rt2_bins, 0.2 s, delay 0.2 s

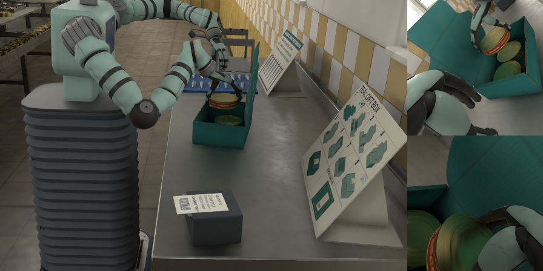R 495 -143 124, 8 1 -100, 99 9 9, 81, tips 13 -19 99, 18 89 103, 3 88 106. L 485 113 176, 6 -13 -99, -45 88 -14, 40, tips 13 -13 105, 18 -66 105, 4 -66 105. Base. Camera 380 -1629 610, 3 92 -39, 100 -2 3

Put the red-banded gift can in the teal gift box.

0 134 131 102 128 128 130 2 128 128 128 128 128 128 128 128 128 128 128 128 128 128 128 127 128 128 128 128 128 128 128 128 128 128 128 128
